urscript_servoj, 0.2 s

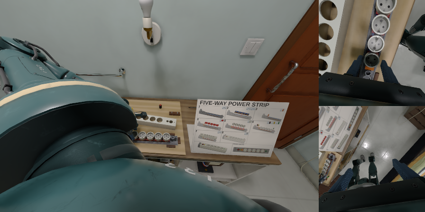R joints 134 48 -104 111 -57 98 -118, 367 -196 437, 0 0 -100, 0 -100 0, 110. L joints 43 105 -94 134 60 -42 -6, 196 393 72, 7 -7 -100, -72 -69 0, 51. Torso joints 450. Base. Head 47 45. Camera 85 60 601, 48 52 -70, 73 -68 0
servoj([2.3336, 0.8456, -1.8181, 1.9450, -0.9876, 1.7060, -2.0651]) # right
rq_move(0) # right
servoj([0.7486, 1.8309, -1.6347, 2.3317, 1.0441, -0.7381, -0.1096]) # left
rq_move(137) # left
set_torso([0.450])
set_base([0.000, 0.000, 0.0000])
set_head([0.8243, 0.7784])

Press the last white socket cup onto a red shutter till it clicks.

servoj([2.3330, 0.8455, -1.8184, 1.9460, -0.9884, 1.7047, -2.0647]) # right
servoj([0.7818, 1.7875, -1.6217, 2.3475, 1.0312, -0.8832, -0.0590]) # left
set_base([0.000, 0.000, -0.0003])
